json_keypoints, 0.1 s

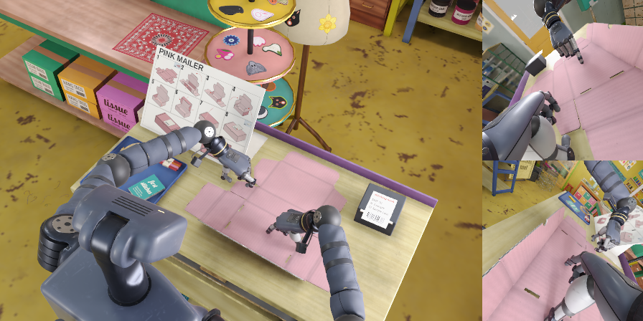R 543 -78 872, 2 1 -100, -1 100 1, 73, tips 15 -13 123, 15 105 124, 6 44 75, -10 40 66, -21 39 60. L 639 155 870, 2 -10 -99, -19 98 -10, 30, tips 15 -16 107, 16 -79 108, 6 -44 74, -10 -41 66, -21 -39 59. Base. Camera -199 -405 2190, 54 35 -76, 56 -83 1
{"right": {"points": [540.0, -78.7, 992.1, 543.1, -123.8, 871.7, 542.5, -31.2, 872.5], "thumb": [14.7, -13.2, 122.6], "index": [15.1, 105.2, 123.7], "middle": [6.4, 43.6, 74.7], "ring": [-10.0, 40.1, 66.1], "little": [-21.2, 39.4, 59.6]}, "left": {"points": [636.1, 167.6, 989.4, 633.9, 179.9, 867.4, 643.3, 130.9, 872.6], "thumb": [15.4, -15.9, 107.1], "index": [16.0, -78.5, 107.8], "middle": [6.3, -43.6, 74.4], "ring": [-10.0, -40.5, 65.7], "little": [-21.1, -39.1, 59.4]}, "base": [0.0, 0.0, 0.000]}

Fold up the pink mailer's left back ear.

{"right": {"points": [539.0, -80.9, 970.9, 540.5, -119.7, 850.9, 538.6, -42.1, 850.9], "thumb": [13.7, 1.9, 125.6], "index": [19.7, 91.3, 126.9], "middle": [5.7, 43.5, 75.0], "ring": [-10.7, 40.0, 66.1], "little": [-20.9, 39.5, 59.6]}, "left": {"points": [639.1, 167.2, 987.2, 636.5, 179.6, 865.2, 645.9, 130.6, 870.4], "thumb": [15.5, -16.1, 106.8], "index": [15.4, -78.4, 107.3], "middle": [6.3, -43.7, 74.8], "little": [-21.6, -39.1, 59.5]}}
